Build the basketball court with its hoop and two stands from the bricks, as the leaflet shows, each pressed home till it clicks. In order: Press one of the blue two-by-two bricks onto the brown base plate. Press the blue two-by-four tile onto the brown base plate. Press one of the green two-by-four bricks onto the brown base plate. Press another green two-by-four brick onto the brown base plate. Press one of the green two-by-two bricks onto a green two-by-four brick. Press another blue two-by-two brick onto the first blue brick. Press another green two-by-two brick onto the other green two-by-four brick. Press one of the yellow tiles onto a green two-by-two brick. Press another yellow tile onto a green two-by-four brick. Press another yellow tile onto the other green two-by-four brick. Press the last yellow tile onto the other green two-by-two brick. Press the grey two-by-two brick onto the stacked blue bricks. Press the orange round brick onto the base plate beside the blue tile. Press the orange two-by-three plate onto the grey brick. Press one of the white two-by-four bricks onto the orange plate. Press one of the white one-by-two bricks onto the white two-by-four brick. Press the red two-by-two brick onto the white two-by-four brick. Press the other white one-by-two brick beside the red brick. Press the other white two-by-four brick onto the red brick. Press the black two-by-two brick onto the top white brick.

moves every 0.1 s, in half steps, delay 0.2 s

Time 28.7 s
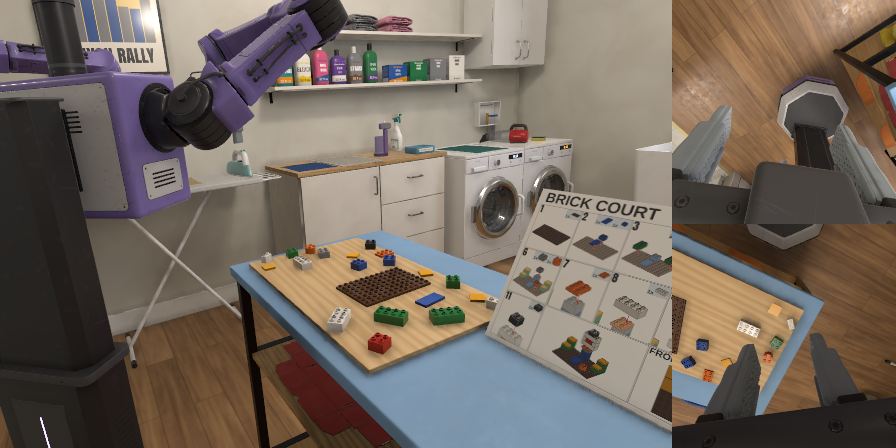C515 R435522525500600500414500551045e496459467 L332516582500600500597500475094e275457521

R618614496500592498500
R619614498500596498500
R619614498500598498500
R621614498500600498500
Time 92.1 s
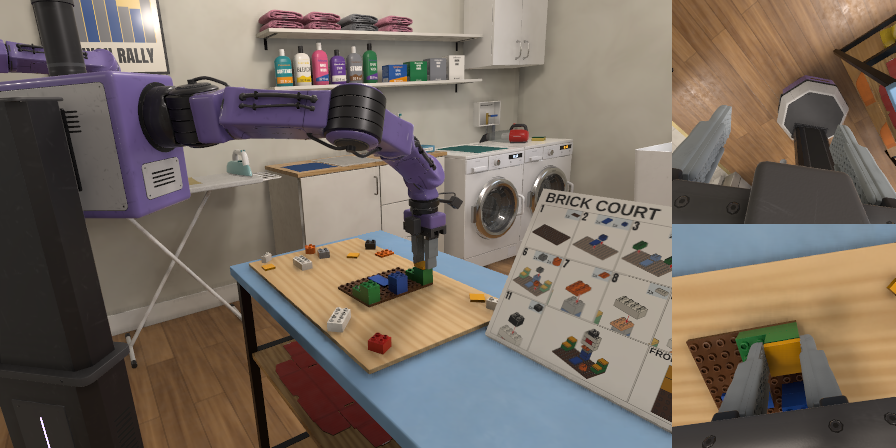C515 R546595492500600500553500415031e507504427 L332516582500600500597500475094e275457521

R500514498
R500504498
R500502498
hold
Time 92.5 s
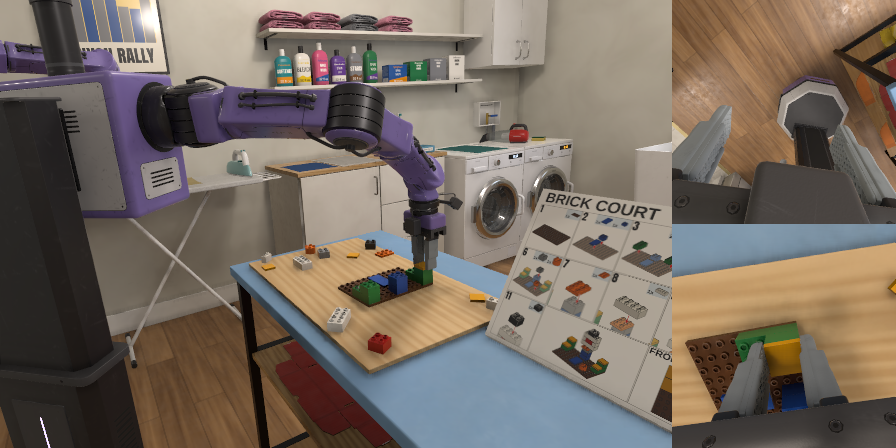C515 R546595492501600500553500415031e507504427 L332516582500600500597500475094e275457521

hold
hold
hold
hold
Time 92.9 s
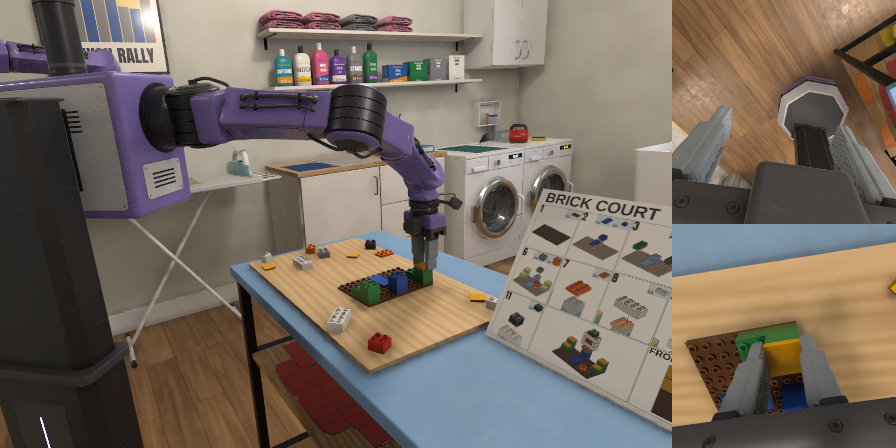C515 R546595492500600500553500415031e506504427 L332515582500600500597500475094e275457521

R500502500500500500511
hold
hold
hold
R502488498
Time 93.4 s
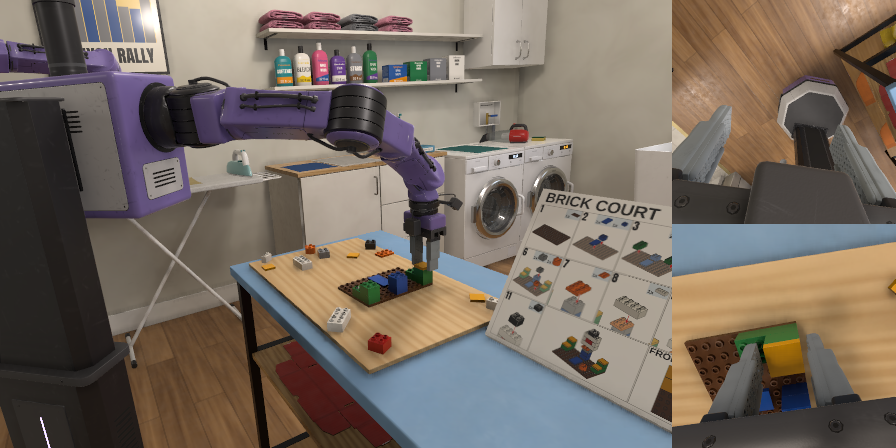C515 R546595492500600500553500415042e506504427 L332515582500600500597500475094e275457521

R507468493
R525456475500486500500
R550458448500462500500
R570474427500436500500
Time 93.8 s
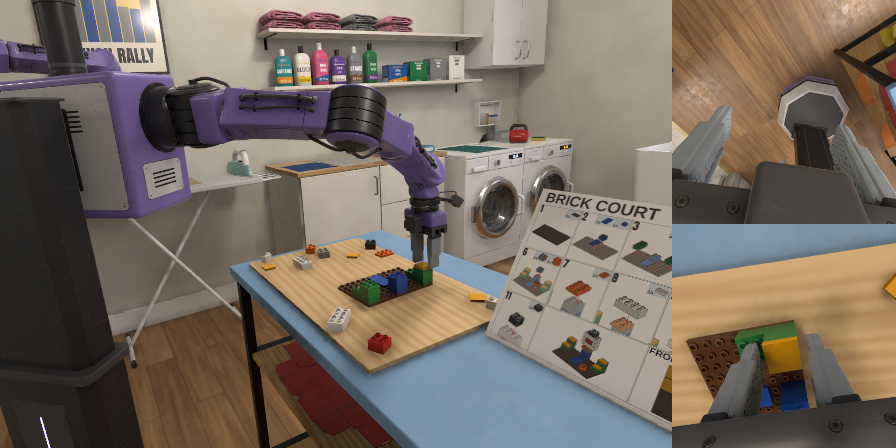C515 R548591491500600500554500416042e506504425 L332515582500600500597500475094e275457521

R578494416500418500500
R580516416498410500504
R581532418498408500500
R568542431500424500500
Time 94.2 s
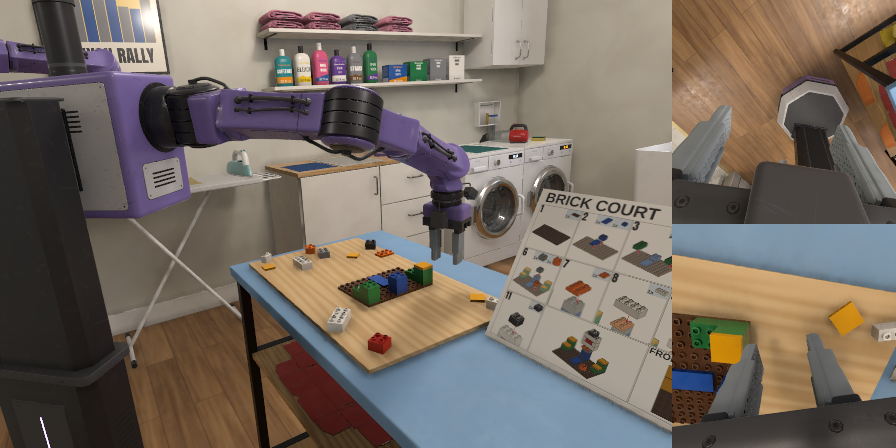C515 R560589477500600500584500445046e504504422 L332515582500600500597500475094e275457521

R548546450500452500500
R529538472500476498500
R514522486500492498500
hold
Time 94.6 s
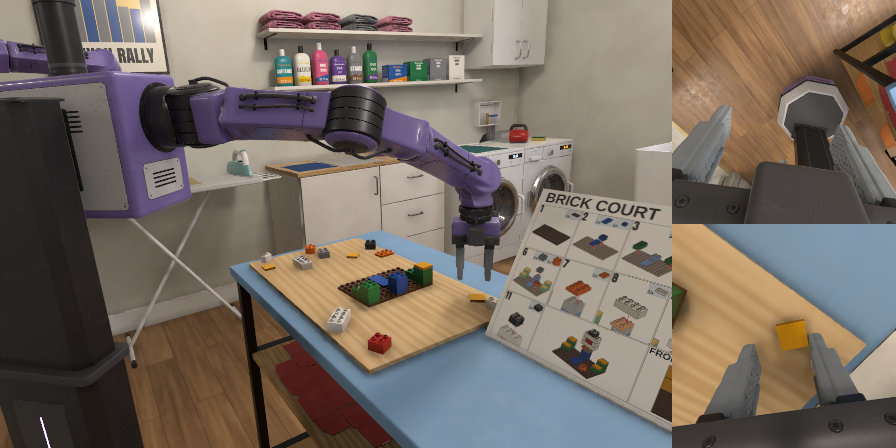C515 R569596468499600500597501477046e506505427 L332515582500600500597500475094e275457521

hold
R498500500
hold
R500502500
R500512500
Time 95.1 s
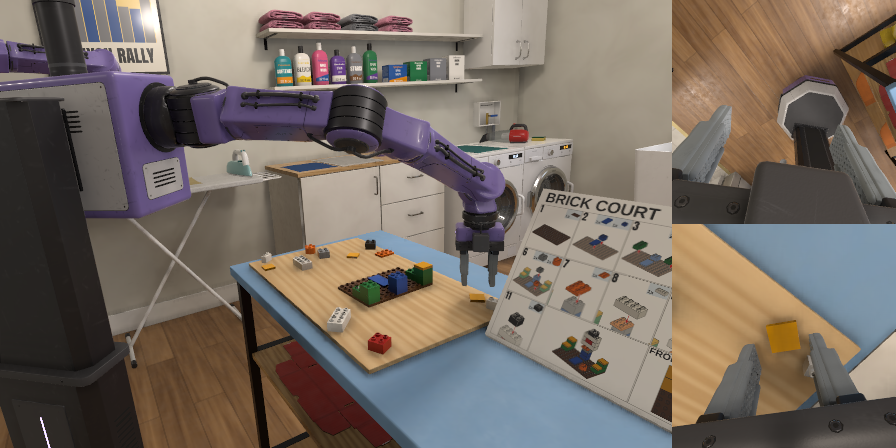C515 R570597467500600500598500478046e506505427 L332515582500600500597500475094e275457521

R500522500500502500500
R500532500
R500534500
R500532500
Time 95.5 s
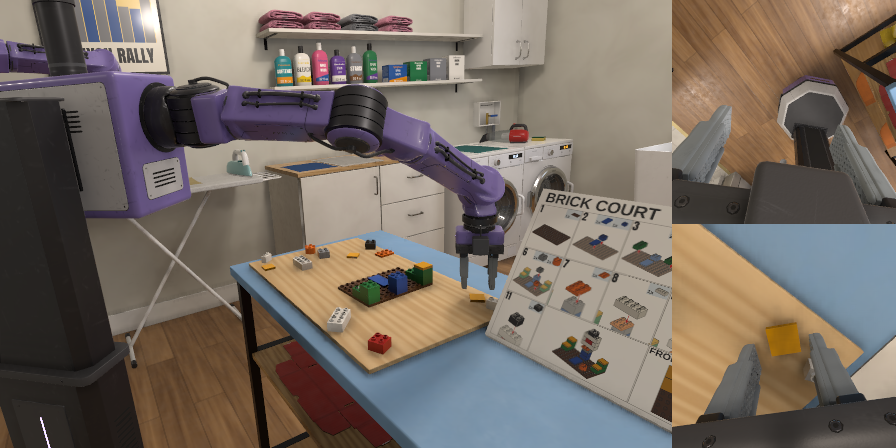C515 R570600467500600500597500477046e507505429 L332515582500600500597500475094e275457521

R498526500
R500520500
hold
R500506500
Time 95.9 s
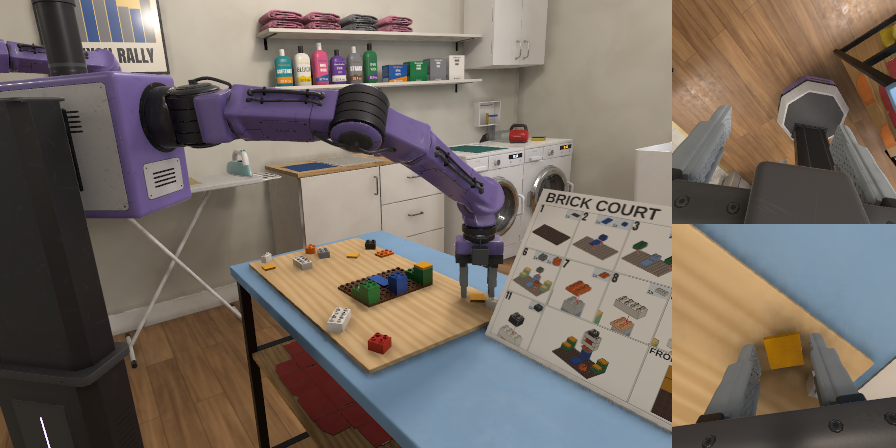C515 R570605467500600500597500477046e508505433 L332515582500600500597500475094e275457521

R500500500500500500460
R500500500500500500460
R500498500500500500469
hold
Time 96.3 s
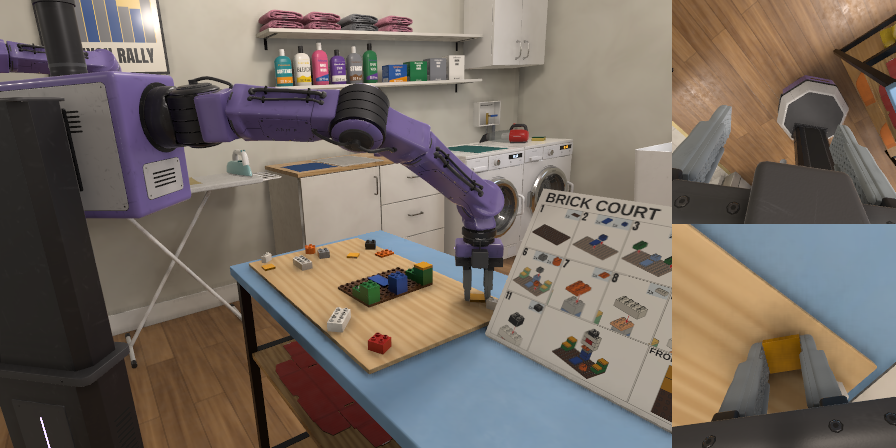C515 R570606467500600500597500477031e508505434 L332515582500600500597500475094e275457521

R498496500
R496480502
R491458509500498500500
R475430525500490500500
R459410543500480500500
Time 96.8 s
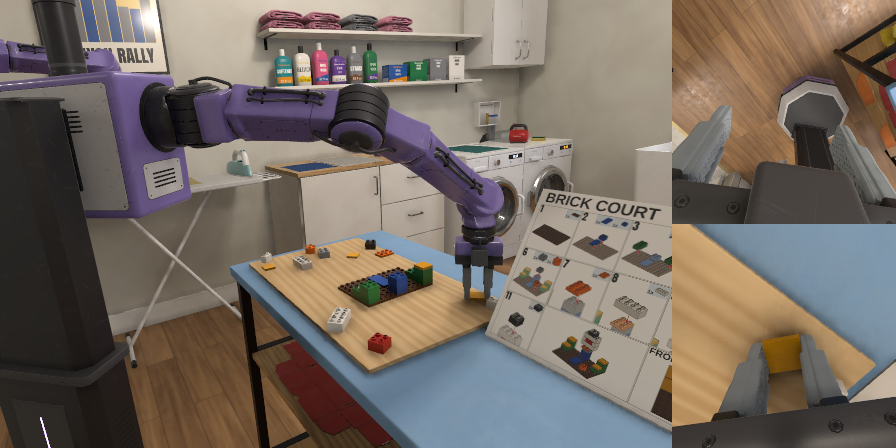C515 R570603468500600500597500477031e508505431 L332516582500600500597500475094e275457521

R441404562500468500500
R428406575498460500500
R420414586498452500500
R416418591498446500500
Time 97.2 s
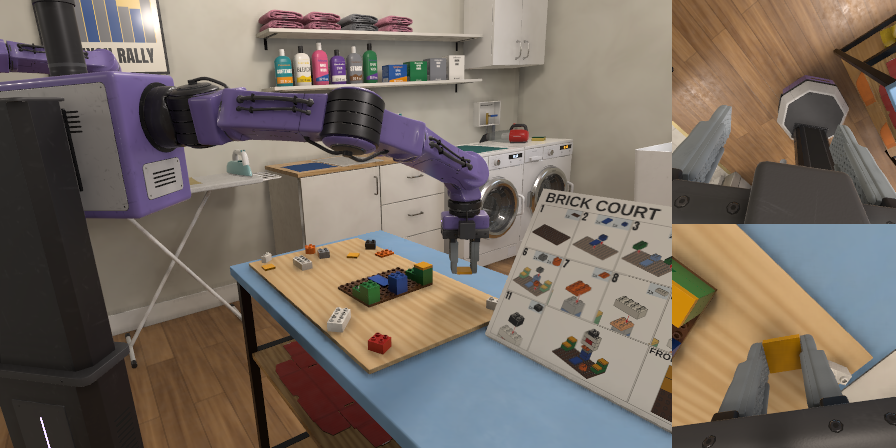C515 R561588477501600500600499493031e504505422 L332515582500600500597500475094e275457521

R412422591500442502500
R416434589500442502500
R430488571500446502500
R450552550500450502500
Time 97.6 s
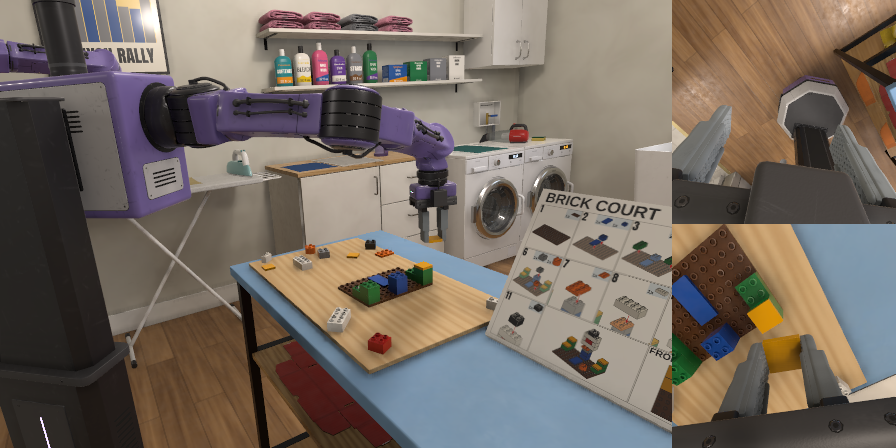C515 R547575492501600500597499525031e504503421 L332515582500600500597500475094e275457521

R471604528500458502500
R490620513500466500500
R498606502
R500580498
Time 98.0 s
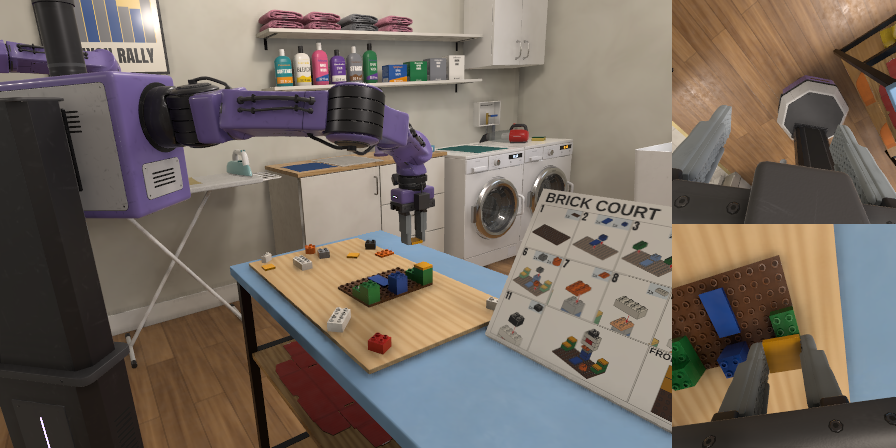C515 R540587499500600499587500549031e507503428 L332516582500600500597500475094e275457521

R500546498502498500500
hold
hold
hold
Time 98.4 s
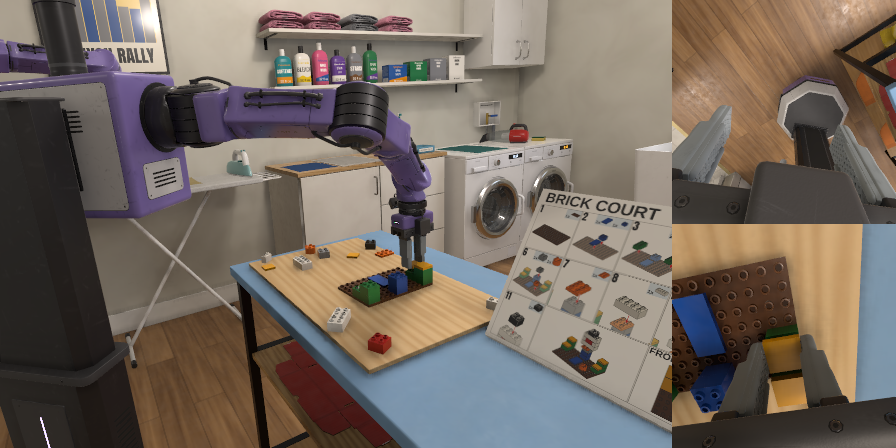C515 R540597499500600500585500553031e508503432 L332515582500600500597500475094e275457521

R500508498
R502512498
R502512496500498500500
R503506496
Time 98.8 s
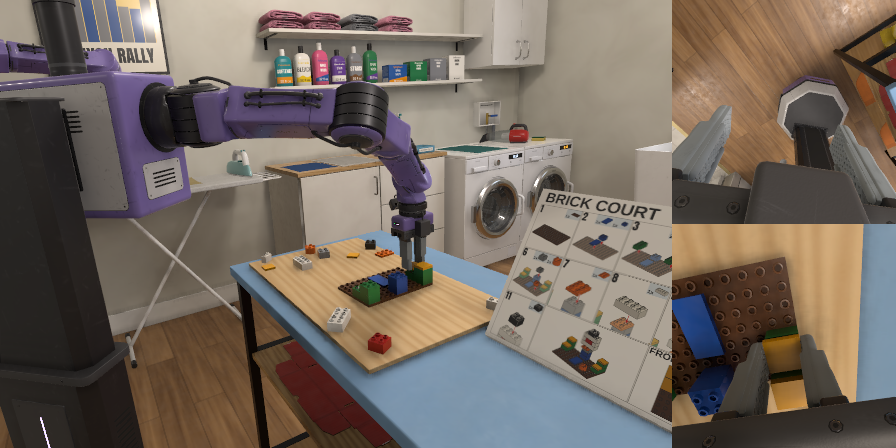C515 R541598499500600500585500553031e508503432 L332515582500600500597500475094e275457521

hold
R502502500
R500502502
R498500502
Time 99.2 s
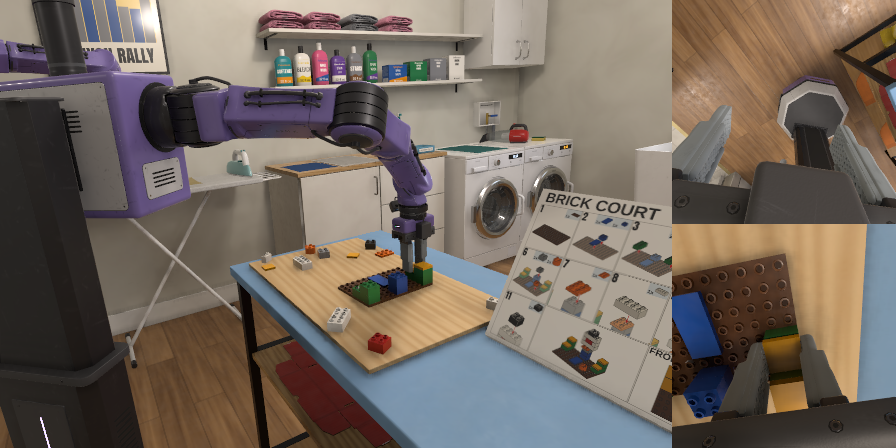C515 R541599498500600500585500553031e508503432 L332516582500600500597500475094e275457521

R498506500
R500510500
R500516498
R500520498
R500524498
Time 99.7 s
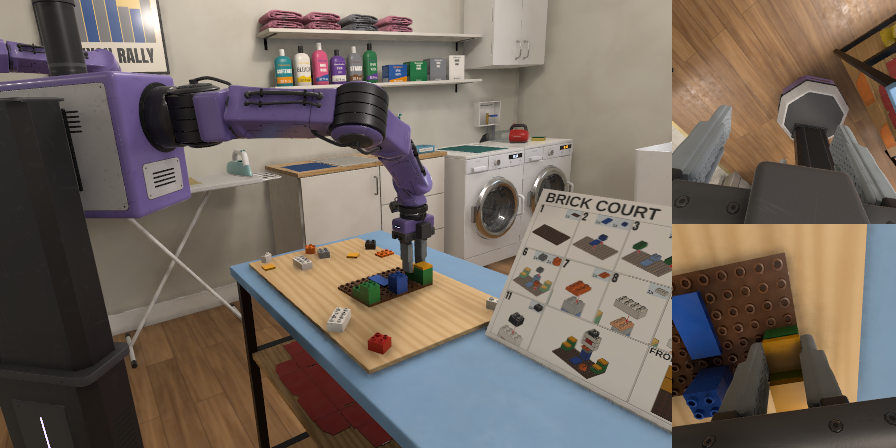C515 R541599498500600500585499553031e508503433 L332515582500600500597500475094e275457521

hold
R500512498
R500504498
R500502498
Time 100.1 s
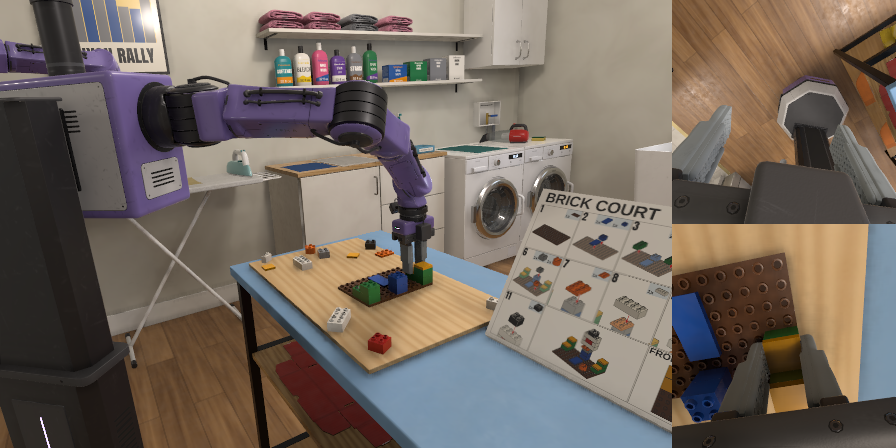C515 R541600498501600501585499553031e508503434 L332515582500600500597500475094e275457521

R500500498
hold
hold
hold
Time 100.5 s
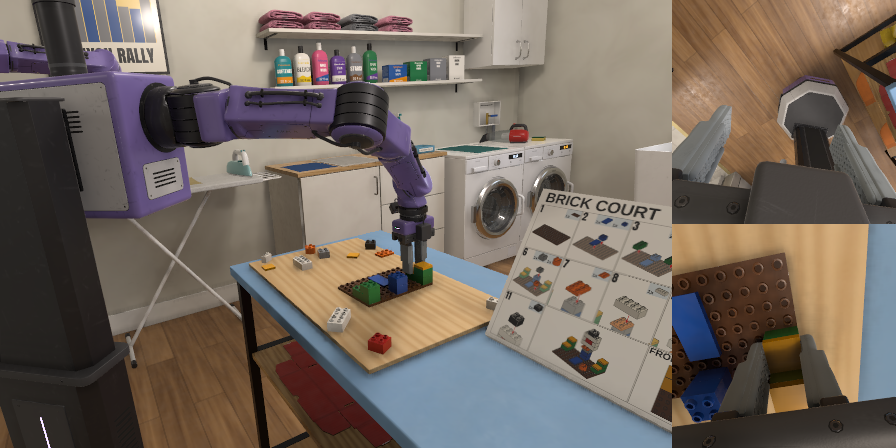C515 R541600498500600500585499553031e508503433 L332515582500600500597500475094e275457521

R500500500498500500510
hold
hold
hold
R498498502
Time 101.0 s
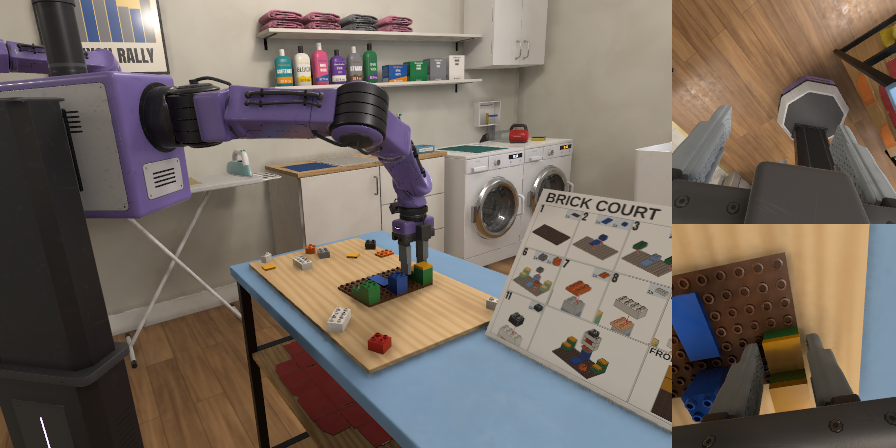C515 R541600498500600500585500553041e508503433 L332515582500600500597500475094e275457521

R491482511
R479468529502496500500
R455464562502482500500
R433470593500466500504
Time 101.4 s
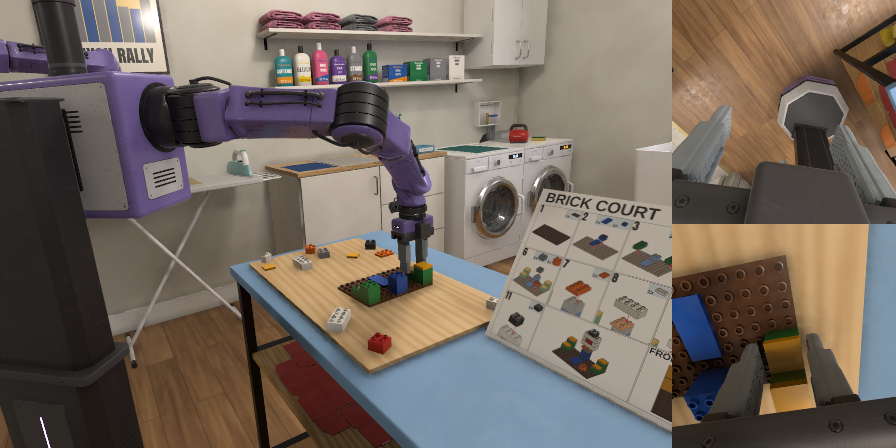C515 R540598500500600500584500554041e508503433 L332515582500600500597500475094e275457521

R415482617498452500500
R409492628498444500500e510492600
R407498630500440500500e505498608
R405502628500438502500e498502613 Le500506498
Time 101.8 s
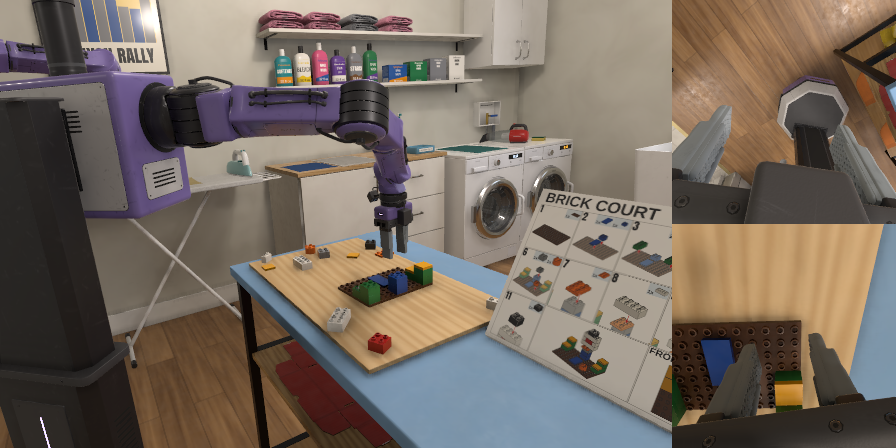C515 R527594518501600500569500572045e510502444 L332515582500600500597500475094e275457521

R406504626500442502500
R412508619500448502500
R429516595502464500500
R450522567502478500500
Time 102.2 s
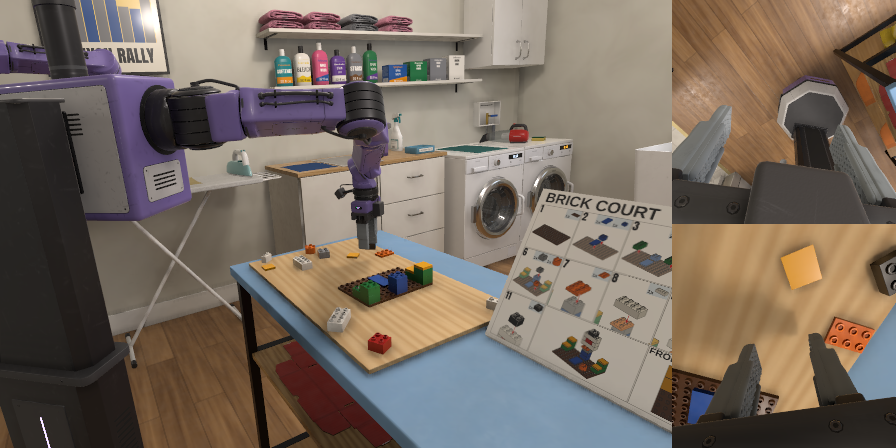C515 R512594539500600499540501591045e509502465 L332515582500600500597500475094e275458521

R472518536502490500500
hold
hold
hold
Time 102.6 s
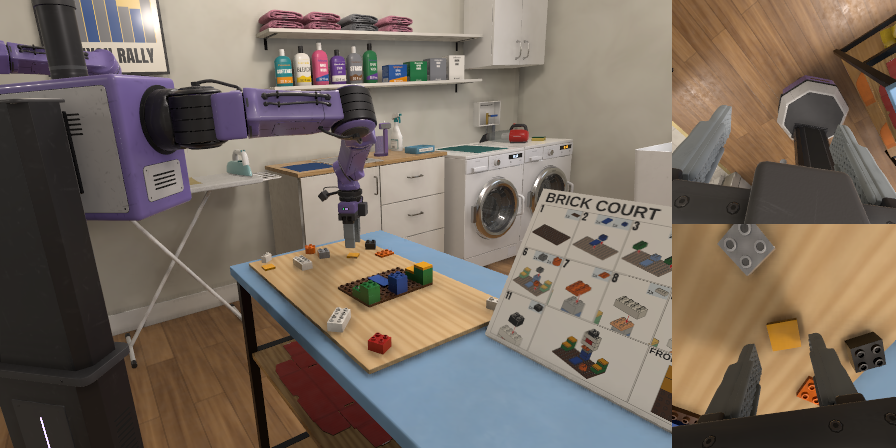C515 R505597548500600499531500595045e506503474 L332516582500600500597500475094e275458521

hold
hold
R500512500
R500522500
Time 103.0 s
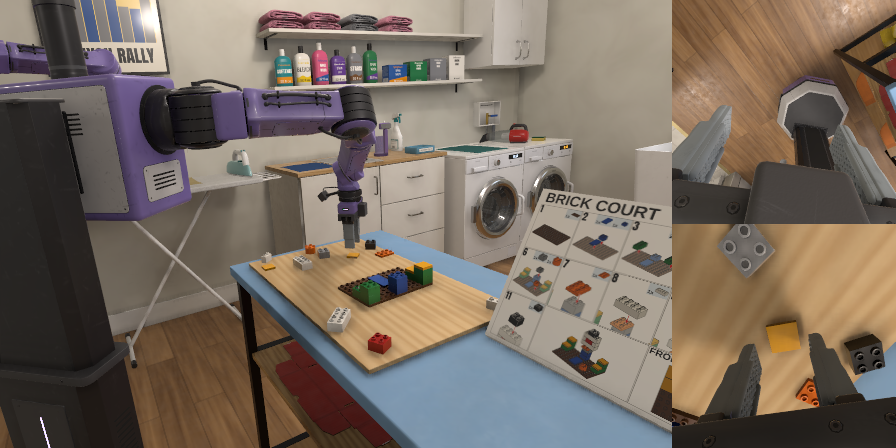C515 R505597548500600500531500595045e506503474 L332516582500600500597500475094e275458521

R500532500
R500534500
R500532500
R500528500
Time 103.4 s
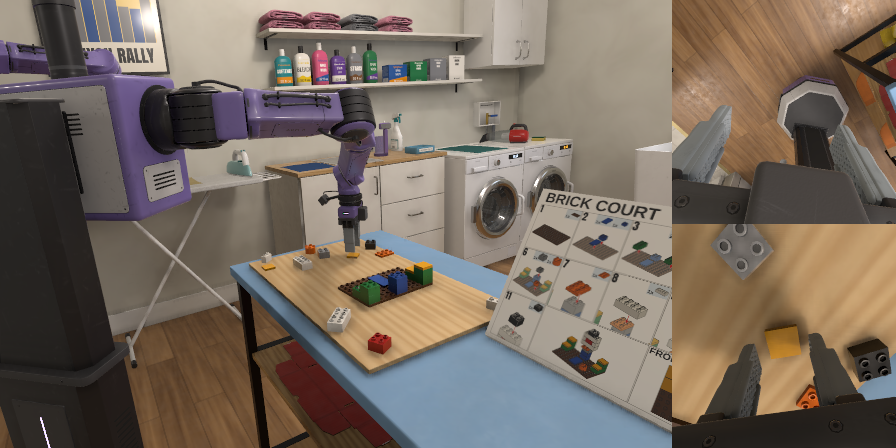C515 R505602548500600500531500595045e506505476 L332515582500600500597500475094e275458521

R500520500
R500512500
hold
R500502500500500500460
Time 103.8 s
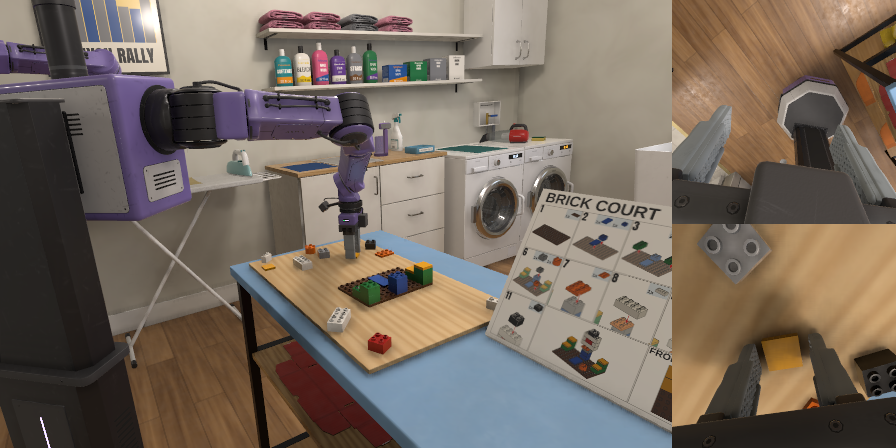C515 R505606548500600500531500595045e505506477 L332515582500600500597500475094e275458521

R500498500500500500460
R500498500500500500468
hold
R500498498
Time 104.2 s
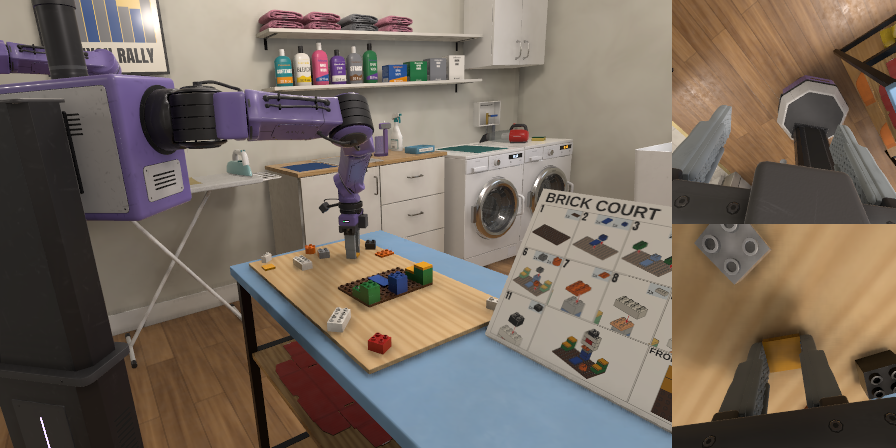C515 R505606548500600500531500595031e505506477 L332515582500600500597500475094e275458521

R500484486500502500500
R500468470500504500500
R502458431500514500500
R503460395500524500500
R504470367500536500500
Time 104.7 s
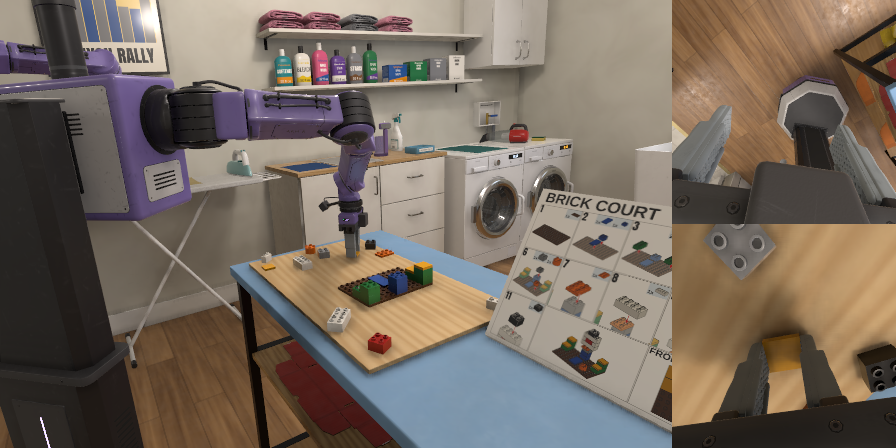C515 R505603545500600500532500595031e507504471 L332516583500600500597500475094e275458521

R502478353500544502500
R502486349498550502500
R502488347498552500500e485506341
R502488347498552500500e469500341
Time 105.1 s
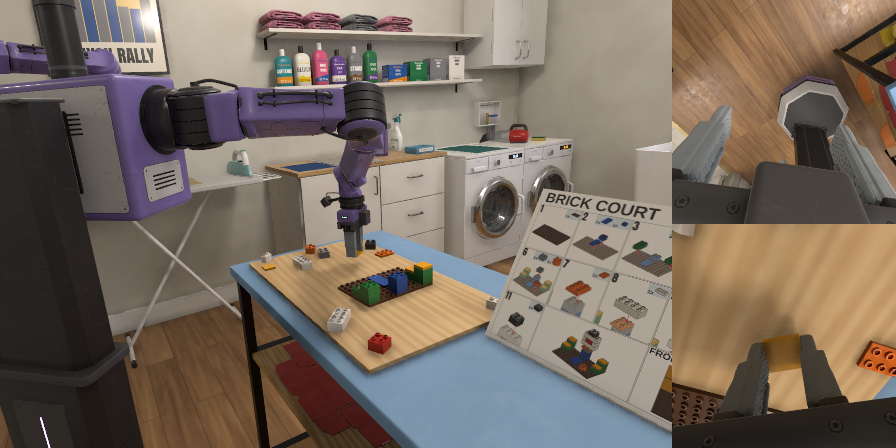C515 R506597523500600501551499586031e510503445 L332515582500600500597500475094e275458521

R502488347498552500500
R504492348498548500500
R503496359498540500500
R502506387498528500500
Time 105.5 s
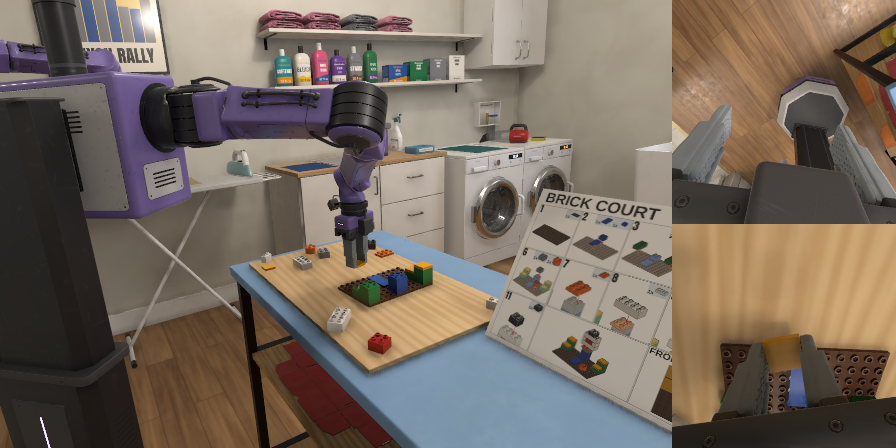C515 R506595497500600501575500566031e503503419 L332516582500600500597500475094e275457521

R503516421498516500500
R501516458498508500500
hold
hold
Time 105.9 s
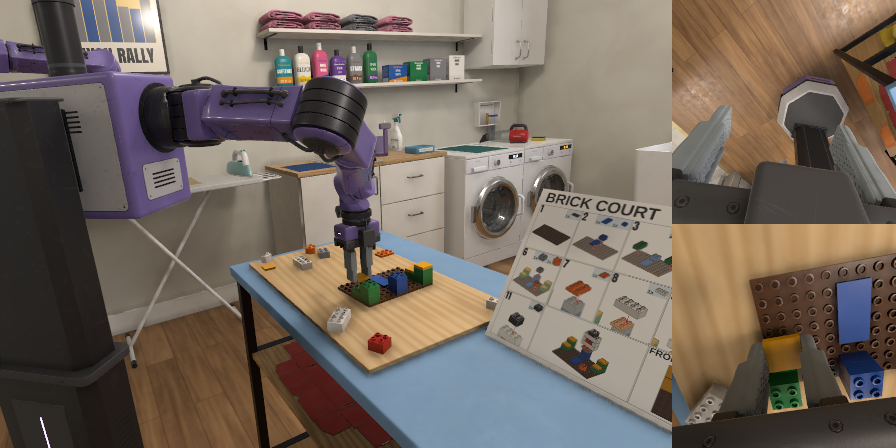C515 R506597479500600500584500554031e495502406 L332515582500600500597500475094e275457521

hold
hold
R502506498
R503512496500498500500
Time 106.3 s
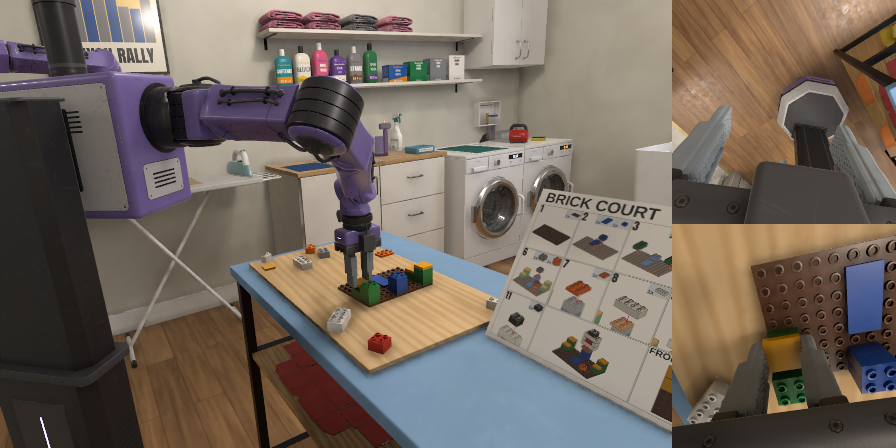C515 R506597478500600500585500553031e495502405 L332515582500600500597500475094e275457521

R505512493
R505506493
R504502498
R504502500
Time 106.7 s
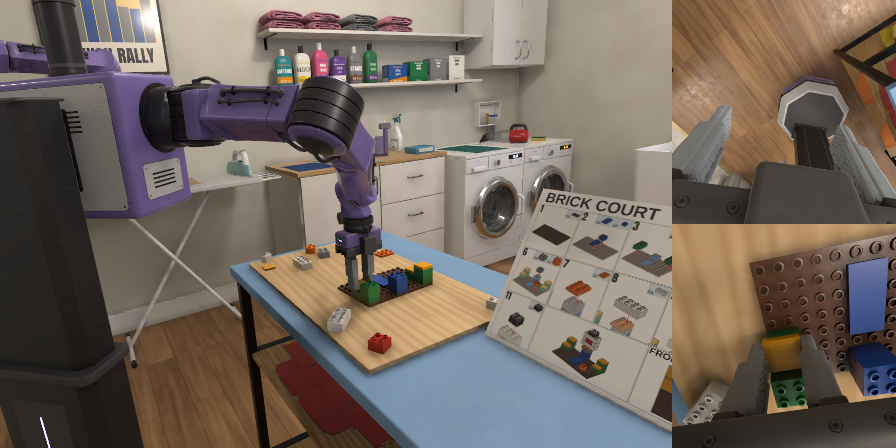C515 R507599477500600500584500554031e495502405 L332515582500600500597500475094e275457521

R500502502
R498502500
R498508500
R500512498
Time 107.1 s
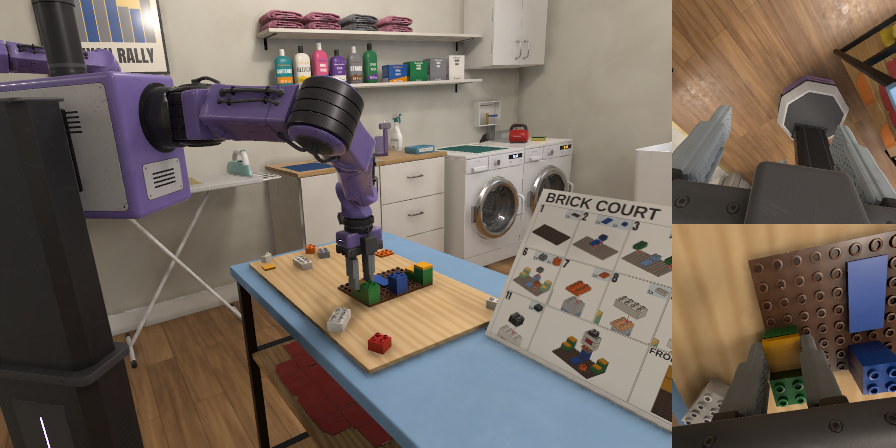C515 R507599477500600500584500554031e495502406 L332515582500600500597500475094e275457521

R500518498
R500522498
R500528498
R502530498
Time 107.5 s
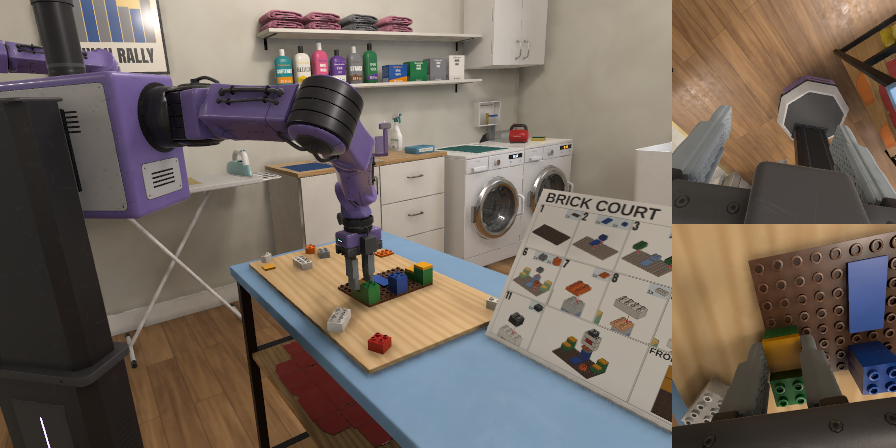C515 R507599477501600499584500554031e495502406 L332516582500600500597500475094e275457521

R502522498
R502510498
R502508498
hold
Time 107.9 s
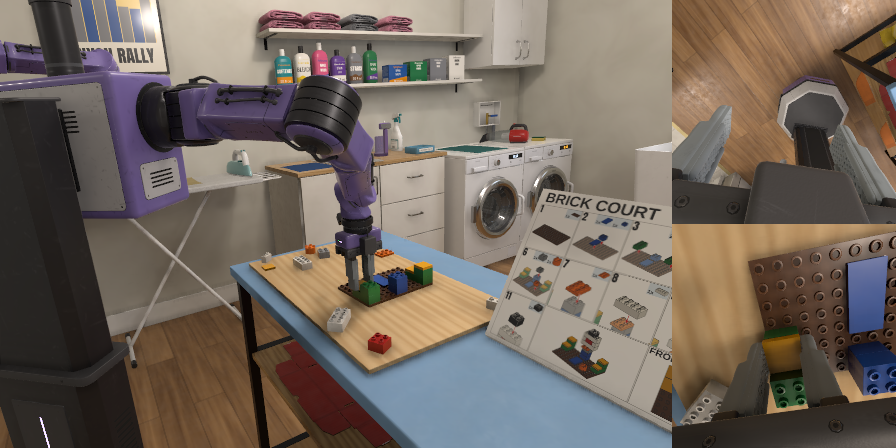C515 R507599477501600500584499554031e495502406 L331516582500600500597500475094e275457521

hold
hold
hold
hold
